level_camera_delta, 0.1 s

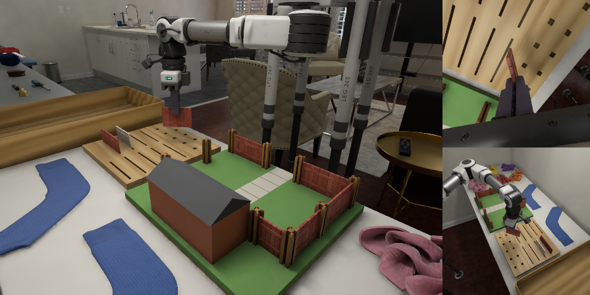R -136 268 819, -1 100 0, 9 0 100, 3. Base. Camera 406, 0 43 90, 100 0 0

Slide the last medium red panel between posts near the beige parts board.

R522493485500482499497
